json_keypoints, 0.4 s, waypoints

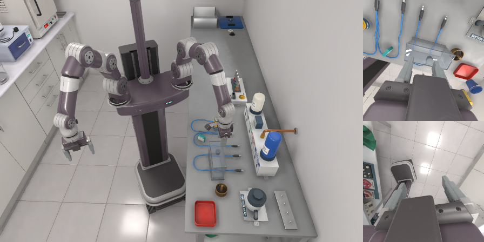R 319 -438 279, 0 0 -100, 0 -100 0, 94. L 452 253 204, 0 1 -100, 96 -29 0, 50. Base. Camera 1148 -258 1197, -65 26 -71, 38 92 -1
{"right": {"points": [319.2, -437.8, 399.4, 319.0, -380.7, 279.4, 319.0, -494.7, 279.3]}, "left": {"points": [451.6, 251.6, 324.4, 485.0, 242.3, 204.3, 418.2, 262.8, 204.5]}, "base": [0.0, 0.0, 0.000]}

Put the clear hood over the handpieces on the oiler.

{"right": {"points": [318.9, -437.7, 399.4, 318.6, -380.6, 279.5, 318.6, -494.6, 279.4]}, "left": {"points": [470.9, 234.1, 315.6, 504.7, 222.0, 195.9, 439.0, 245.6, 195.4]}, "base": [0.2, -0.1, 0.000]}
